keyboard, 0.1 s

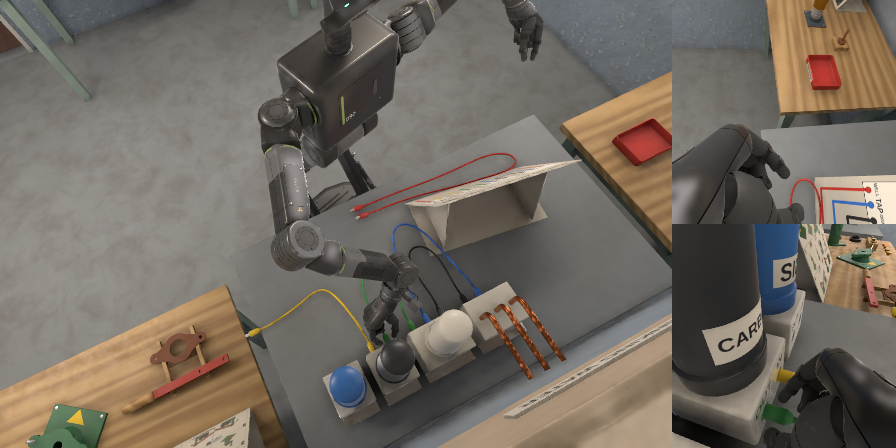R 68 1201 193, 27 85 -45, -90 6 -43, 17, tips 15 25 124, 16 69 126, 6 44 71, -10 41 62, -21 39 57. L 477 885 898, 2 71 -70, -74 -46 -49, 16, tips 15 -25 124, 16 -69 126, 7 -43 74, -10 -40 66, -21 -39 59. Base. Camera 2089, -6 91 41, 100 6 0

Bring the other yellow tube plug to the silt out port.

R> a4 r13 w2 e1 x1 little 0 1 1
